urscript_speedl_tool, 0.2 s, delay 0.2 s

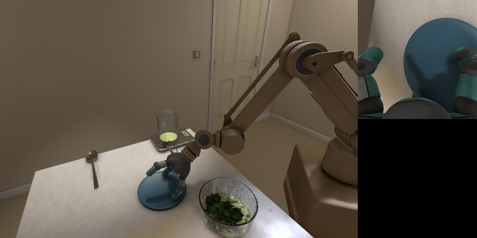R -73 525 531, -71 65 -28, 60 76 23, 122, tips 0 -71 120, 63 36 119, -62 36 120. Camera 582, -1 45 89, 100 3 0

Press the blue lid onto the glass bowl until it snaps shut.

speedl(in_tool([0.000, 0.000, 0.000, 0.00, 0.00, 0.00]), a=5)
rq_move(18)
set_thumb([0.000, 0.000, 0.000])
set_index([0.000, 0.000, 0.000])
set_middle([0.000, 0.000, 0.000])
